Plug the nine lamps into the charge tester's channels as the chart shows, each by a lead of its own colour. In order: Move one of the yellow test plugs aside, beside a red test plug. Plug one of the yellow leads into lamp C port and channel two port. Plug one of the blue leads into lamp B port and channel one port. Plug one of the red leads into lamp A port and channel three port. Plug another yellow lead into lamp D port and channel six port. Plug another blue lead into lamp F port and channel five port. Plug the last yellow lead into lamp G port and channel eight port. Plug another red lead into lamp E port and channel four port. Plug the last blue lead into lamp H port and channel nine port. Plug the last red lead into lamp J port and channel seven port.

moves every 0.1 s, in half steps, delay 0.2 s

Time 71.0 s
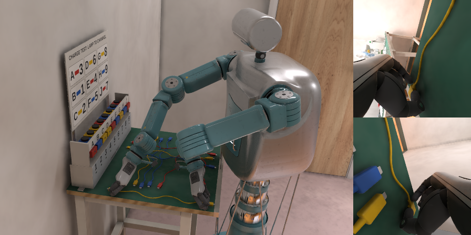C526 R443717523443582510482500402010t517529606i518564607m506543574e499640599 L534717507557582489518500598010t517471606i518435607m506457574e514634480

Lt500499501
Rt500505500i500495500 Lt500495501i500504501
hold
R500504500 Li501505500
Ri500495500 L500506502502500500500t501498500i501505500
Rt500500499i500498499 Li501505500
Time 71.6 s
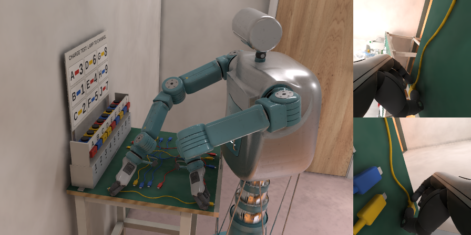C526 R443717523443582510483500402005t517533606i518561608m506543574e499640599 L534717507556582489518500598005t517467607i518437608m506457574e514634480

Rt501506496i501492496m500500497 Lt501502500i500501500
Rt502513493i503487492 Lt501497497i501505497m500500499
Rt502514492i503486492m500500497 Lt502490494i502511494m500500497
Rt502515492i503485492m500500497 Lt502485492i503515492
Rt502515492i502484492m500500497 Lt502486493m500500497
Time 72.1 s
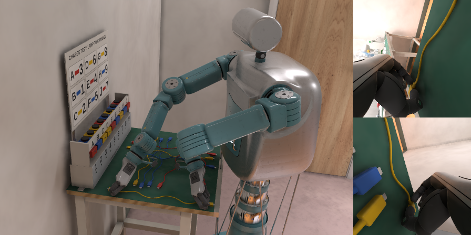C526 R443717523443582510483500402003t518534605i519560607m506543572e499640599 L534717507556582490518500598003t517466605i518439606m506457574e514634480

Rm500500497 Lt502485493i503515493m500500497
Rm500500497 Lt502485492m500500497
Lm500500497
Rt501516491m500500497 Lm500500497
hold
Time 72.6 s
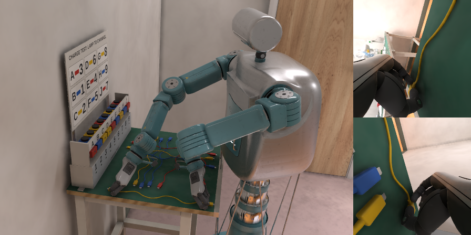C526 R443717523443582510483500402003t518534606i519559608m506543567e499640599 L534717507556582490518500598003t517466606i518440607m507457568e514634480

Rm500500497 Lm500500497
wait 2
R500504502m500501499 L500502502m500499498
R500498502 L500498502
R500492502 L500492502
R500484502t502514492i502486491m500501499 L502484500t502486493i503514493m500499499
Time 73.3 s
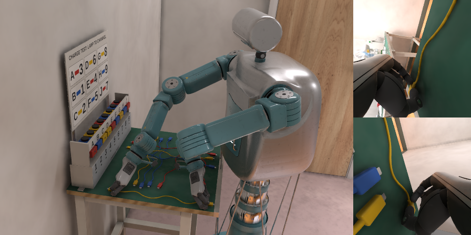C526 R443717523443582510483500402003t518534606i519559608m506544563e499640599 L534717507556582490518500598003t517466606i518440607m507456563e514634480

R500476500t501510495i501490494 L502476500t502490495i502510495m500499499
R500472500t501506497i500493496 L500472498t501494497i499506497
R500478500 L498478500i496506496
R500490500 L500490500
hold
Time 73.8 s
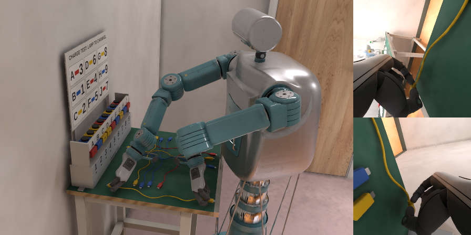C526 R443711523443582510483500402004t518533606i518559608m506545562e497637602 L534711507556582490518499598004t517466606i519441608m507455562e513631478

hold
hold
R505498507 L494498499500506500500
R512496516 L486496498500512500500
R515494522 L478492499500520500500
R517492525 L474492498500524500500
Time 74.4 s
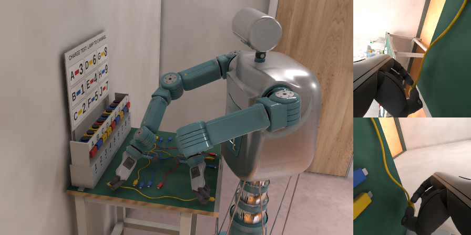C526 R444711524443582510483500402004t518533606i518559608m506545562e496636604 L534711507556582489521499598004t517467606i518441607m507455562e513630479

R520492529 L470492496500530500500
R523492534498502500500 L468490495500534500500
R527490538 L464488495498536500500
R530488543 L464488495498538500500
R532486547500502498500 L464488495500538500500e492472515
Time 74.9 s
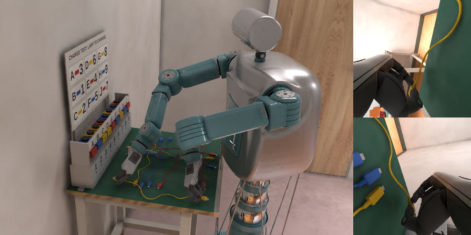C526 R449708532443582510482499402004t518533606i518559608m506545562e495636615 L526708505551582475545499589004t517467606i518441607m507455562e511626482

R533486549t501508496i502492495e498488554 L464488495500538500500
R535486550t501510495i502491494e502488557 L464488495500538500500
R537488550500502500500t501511494i502489493e504490555 L464488495500538500500
R537488552t501513493i502488493 L464488495500538500500
R535486552t501515492i503486492 L464488495500536500500e501484490
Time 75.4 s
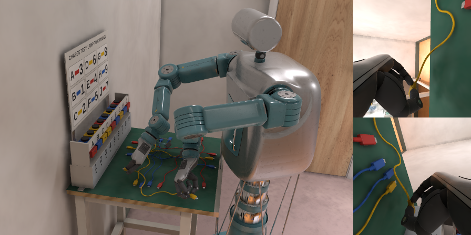C526 R458705544444582510481499402004t518533606i519559608m506545562e495634630 L516705503540581458572499569004t517467606i518441607m507455562e510619485

R535486550500502500500t501516491i503485491 L466488497500536500500e504494484
R535486550t501515492i503486491 L465488501500538500500e502490484
R535486550t501510495i502490494 L467488505500538500500e502488486
R535486552500502498500t501507496i501492495 L468486510500538500500e503490482
R535486552t501509495i501491494 L469486516502538500500e505498480
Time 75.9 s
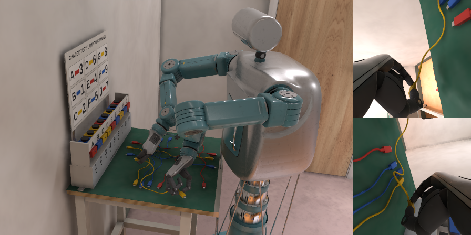C526 R467701557444582511480498402004t518533606i519559608m506545562e498632644 L506702502524581447591499541004t517467606i518441607m507455562e510615482

R535486550500502500500t501508496i501492495 L471486520502538502500e505502480
R534486547t501509496i502491495 L473486522500538502500e505502482
R532488543500502500500 L474486525500538500500e504498486
R528490541t500507496i501493496 L474486527500536500500e501486490
R525490536t500507497 L474484525500534500500
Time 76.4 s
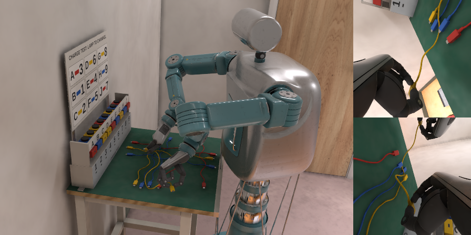C526 R477697570444582511478498402004t518533606i519559608m506545562e504630657 L498698507505581442600499507004t517467606i518441607m507455562e511615478

R522492531 L478486523500530500500
R518492527500502498500 L481490519500528500500
R515494522 L484492514502522500500
R514496518 L488494510502516500500
R508498511
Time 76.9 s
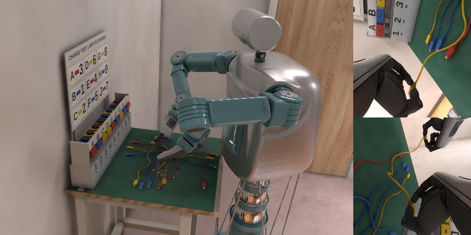C526 R482694579444582512477498403004t518533606i518559608m506545562e510628665 L491695513489581443598499479004t517467606i518441607m507455562e511610477

L498498502500504500500
hold
L500500500
hold
hold
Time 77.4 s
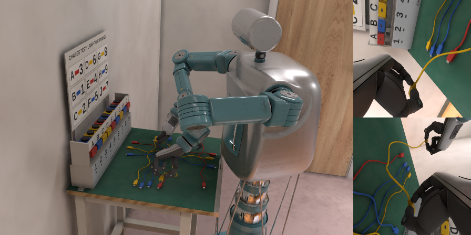C526 R484694581445582512477498403004t518533606i518559608m506545562e511628667 L490694514485582444596499473004t517467606i518441607m507455562e512609477

B500500495
B501501483
B503501467
B504501451
B505502440
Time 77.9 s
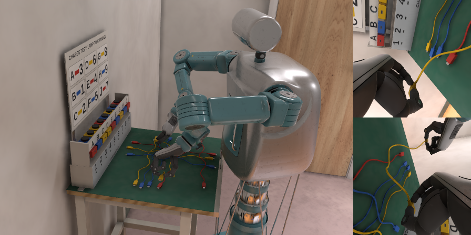C526 R484694584445582514474498404004t518533606i518559608m506545562e516628670 L488694517483582445595499470004t517467606i518441607m507455562e507609480

B505502436
B505502438
B504502444
B503502456
B502501472
